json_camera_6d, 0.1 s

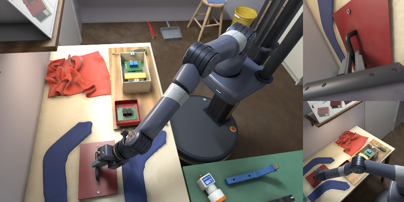R -208 243 803, -75 48 46, 64 36 67, 11. Base. Camera 843, 8 -60 -80
{"arm": {"position": [-0.208, 0.243, 0.803], "rotation": [-0.158, -0.798, 0.581, 0.643, 0.364, 0.674], "gripper": 0.011}, "base": [0.000, 0.000, 0.000]}

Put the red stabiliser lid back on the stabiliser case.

{"arm": {"position": [-0.208, 0.238, 0.797], "rotation": [-0.159, -0.800, 0.579, 0.642, 0.362, 0.676], "gripper": 0.000}, "base": [0.000, 0.000, 0.000]}
